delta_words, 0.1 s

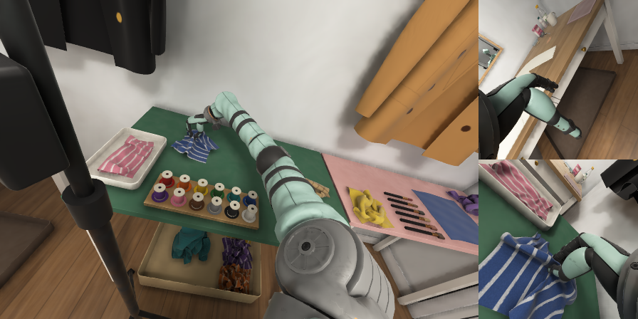R -71 458 631, -3 100 0, -97 -3 23, 0, tips 12 28 103, 17 38 104, 4 37 103. L -540 330 31, 0 100 0, 89 0 -45, 81, tips 13 10 103, 18 -89 104, 3 -89 105. Base. Head -55 30. Camera 498, 17 63 76, 97 -26 0

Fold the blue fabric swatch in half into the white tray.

R right 4 up 18 near 1 tipright 1 open 1t503525489i498484491m500494496 L right 0 B500500500
